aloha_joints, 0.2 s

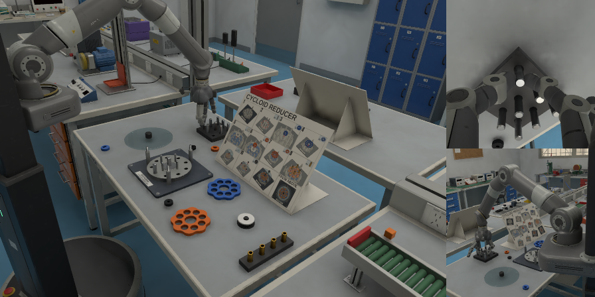R joints 22 55 -1 84 -7 46 -62, 652 -240 64, 5 2 -100, 92 39 5, 8, tips 0 -18 175, 30 106 171, 0 14 178, -30 106 171. Torso joints 833. Base. Camera -510 -1119 722, 73 48 -48, 56 -83 2
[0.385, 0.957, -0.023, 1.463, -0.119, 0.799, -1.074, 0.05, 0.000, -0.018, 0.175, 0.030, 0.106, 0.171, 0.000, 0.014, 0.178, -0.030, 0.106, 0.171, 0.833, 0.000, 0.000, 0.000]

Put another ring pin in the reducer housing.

[0.384, 0.940, -0.024, 1.468, -0.124, 0.812, -1.077, 0.00, 0.000, -0.008, 0.171, 0.030, 0.100, 0.174, 0.000, -0.003, 0.171, -0.030, 0.100, 0.174, 0.833, 0.000, 0.000, 0.000]
